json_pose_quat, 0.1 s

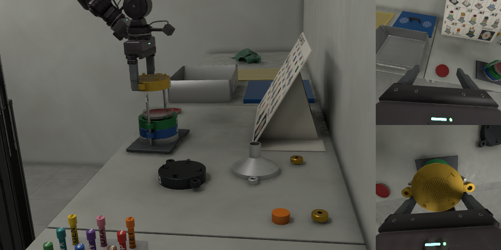R 366 -90 181, -1 0 -100, -36 -93 0, 108. L 374 258 236, 70 -12 -71, -17 -99 0, 95. Base. Camera 402 -1350 438, 6 95 -30, 100 -8 -5
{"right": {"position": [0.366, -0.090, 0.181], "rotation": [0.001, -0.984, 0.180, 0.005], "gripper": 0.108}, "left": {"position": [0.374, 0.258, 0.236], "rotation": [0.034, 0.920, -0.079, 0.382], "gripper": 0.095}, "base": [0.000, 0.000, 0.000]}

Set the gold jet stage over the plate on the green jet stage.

{"right": {"position": [0.378, -0.093, 0.175], "rotation": [0.004, -0.983, 0.185, -0.003], "gripper": 0.095}}
